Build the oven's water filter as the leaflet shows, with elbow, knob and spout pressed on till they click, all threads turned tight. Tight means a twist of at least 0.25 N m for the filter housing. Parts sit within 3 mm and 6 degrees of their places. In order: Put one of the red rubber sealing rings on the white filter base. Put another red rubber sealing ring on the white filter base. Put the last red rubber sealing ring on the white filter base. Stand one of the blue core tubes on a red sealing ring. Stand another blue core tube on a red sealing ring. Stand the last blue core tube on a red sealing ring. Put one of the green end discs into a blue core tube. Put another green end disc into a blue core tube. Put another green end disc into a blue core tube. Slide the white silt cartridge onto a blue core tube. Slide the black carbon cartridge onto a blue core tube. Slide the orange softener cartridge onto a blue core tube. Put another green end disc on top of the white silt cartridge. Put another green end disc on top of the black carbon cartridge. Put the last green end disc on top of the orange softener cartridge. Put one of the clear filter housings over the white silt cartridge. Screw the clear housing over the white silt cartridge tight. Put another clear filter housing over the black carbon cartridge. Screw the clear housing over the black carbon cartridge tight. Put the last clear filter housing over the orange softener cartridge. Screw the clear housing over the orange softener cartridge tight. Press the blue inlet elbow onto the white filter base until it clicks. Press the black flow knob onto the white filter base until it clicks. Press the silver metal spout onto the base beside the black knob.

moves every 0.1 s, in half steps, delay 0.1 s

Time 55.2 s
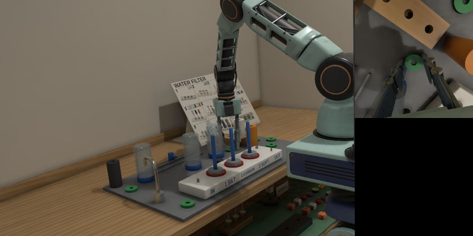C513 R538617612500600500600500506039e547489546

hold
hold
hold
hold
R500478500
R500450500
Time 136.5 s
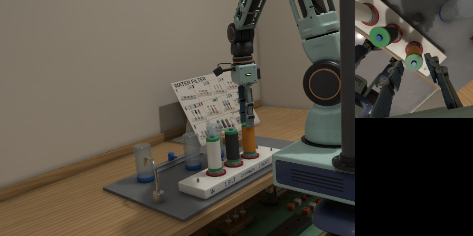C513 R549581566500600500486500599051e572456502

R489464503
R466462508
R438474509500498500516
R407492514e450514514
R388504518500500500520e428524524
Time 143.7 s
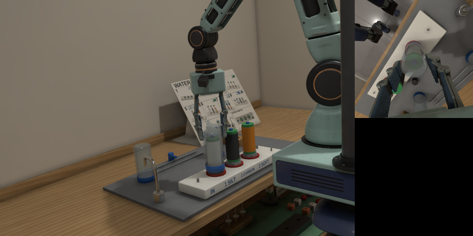C513 R518581536500600500400500495056e571455494

R497500500500582503500
R497502500500600503500
R497502500500610503500
R499502501501612501500
R499502501501610501500e494500492
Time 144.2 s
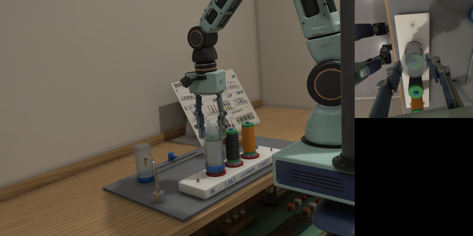C513 R518581536501600500431501572056e570455494

R499502501501610501500
R499502501501608501500
R499502501501612501500
R499502501501610501500
R500502500501610501500
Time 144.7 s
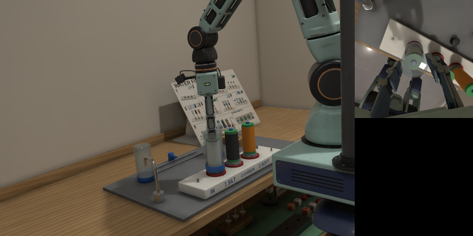C513 R518581536500600499527501596056e569455492

R500502500501610501500
R500502500501612501500
R500502500501612501500
R500502500500612500500
R500502500501610499500
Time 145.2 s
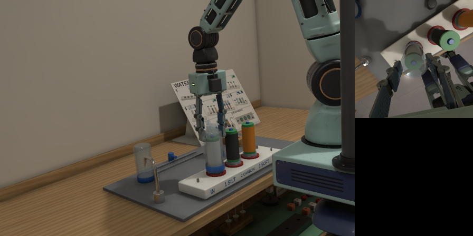C513 R518581536500600499597501526056e568455491

R500502500501612499500e492500488
R500502500500610500500
R500502500500610500500
R500502500500610500500
R499502499500610500500
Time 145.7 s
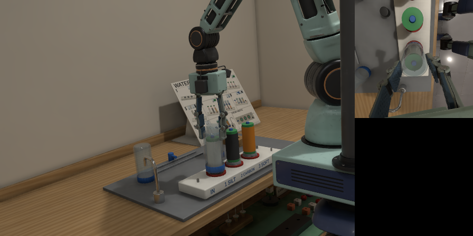C513 R518581536499600500571500430056e567455489

R499500499500600500500
R499500499500584500500
R499500499500564500500
R499502499500540500511
R499502499500520500500
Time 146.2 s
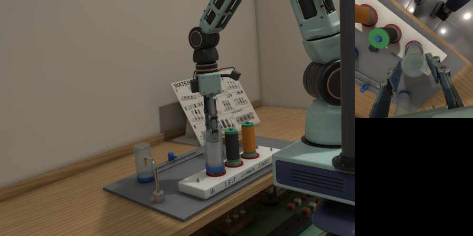C513 R518581536500600500502500400056e566455488

hold
hold
R501498501500500500500
hold
R500500500
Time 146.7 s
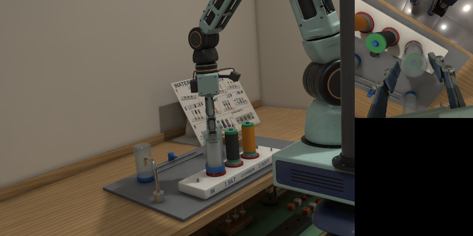C513 R518581536500600500496500400068e566455488

hold
hold
R500500500500474500500
R500500500500446500500
R499500501500420500500
R499500501500400500500
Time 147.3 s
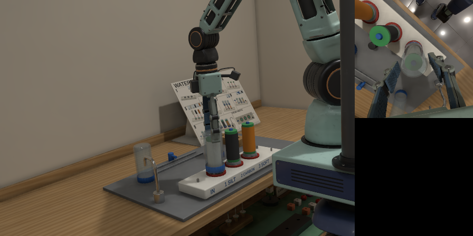C513 R518581536500600500533500405068e566455489

R500500500500392500500
R500500500501392499500
R500500500501392499500
R500500500500388500500
R500500500499390499500
